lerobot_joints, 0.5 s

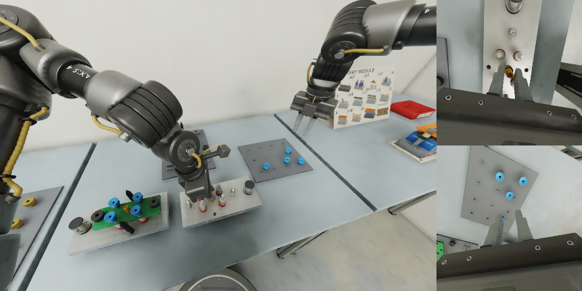R joints 132 27 -127 93 -73 35 8, 550 -280 1044, 0 0 -100, -63 -78 0, 24. L joints 116 15 -99 137 -57 4 -45, 351 29 959, 5 -29 -95, -99 -16 0, 18. Torso joints 651. Base. Head 1 43. Camera 133 2 1353, 73 1 -68, 2 -100 0
{"right_j1.pos": 131.8, "right_j2.pos": 27.5, "right_j3.pos": -127.4, "right_j4.pos": 93.3, "right_j5.pos": -72.7, "right_j6.pos": 35.2, "right_j7.pos": 7.8, "right_grip.pos": 21, "left_j1.pos": 116.4, "left_j2.pos": 14.7, "left_j3.pos": -98.7, "left_j4.pos": 136.7, "left_j5.pos": -57.2, "left_j6.pos": 4.1, "left_j7.pos": -45.4, "left_grip.pos": 17, "t1.pos": 651.3, "forward.pos": 0.0, "left.pos": 0.0, "turn_left.pos": 0.0, "pan.pos": 1.2, "tilt.pos": 43.0}

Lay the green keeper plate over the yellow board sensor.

{"right_j1.pos": 131.7, "right_j2.pos": 27.4, "right_j3.pos": -127.4, "right_j4.pos": 93.2, "right_j5.pos": -72.7, "right_j6.pos": 35.2, "right_j7.pos": 7.8, "right_grip.pos": 21, "left_j1.pos": 120.1, "left_j2.pos": 17.3, "left_j3.pos": -96.4, "left_j4.pos": 134.6, "left_j5.pos": -57.9, "left_j6.pos": 11.1, "left_j7.pos": -47.3, "left_grip.pos": 17, "t1.pos": 651.3, "forward.pos": 0.0, "left.pos": 0.0, "turn_left.pos": 0.0, "pan.pos": 1.0, "tilt.pos": 43.0}
